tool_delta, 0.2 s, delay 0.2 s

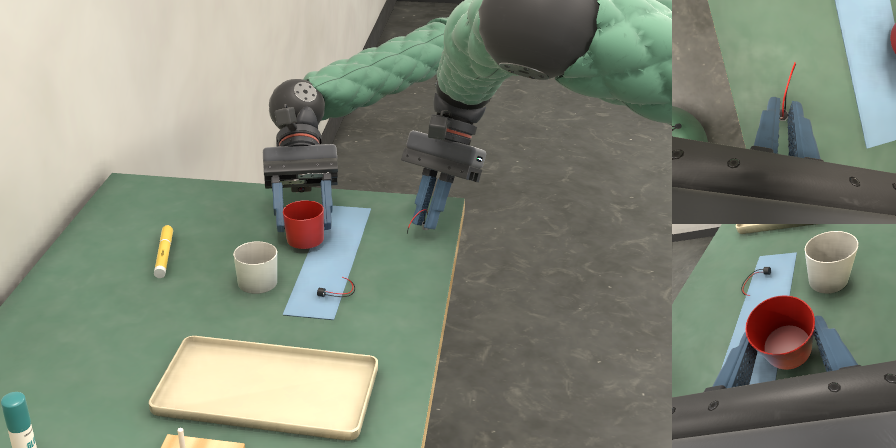R -65 739 1271, 6 49 -87, -100 0 -7, 58. L 114 746 1281, -29 87 -40, -81 0 59, 11. Camera 776, -1 51 86, 100 2 0

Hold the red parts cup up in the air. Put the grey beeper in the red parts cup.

R529498485500500500494 L551502461496486510497
